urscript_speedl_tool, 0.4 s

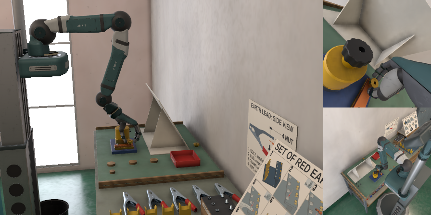R -160 616 1764, 2 100 -8, 99 0 16, 29, tips 15 25 124, 24 69 126, 7 69 125. Base. Camera 685, 0 25 97, 100 1 0

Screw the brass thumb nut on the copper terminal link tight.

speedl(in_tool([0.040, 0.003, -0.002, 0.01, 0.18, 0.14]), a=5)
rq_move(179)
set_thumb([0.000, 0.000, 0.000])
set_index([0.000, 0.000, 0.000])
set_middle([0.000, 0.000, 0.000])
set_base([0.000, 0.000, 0.000])
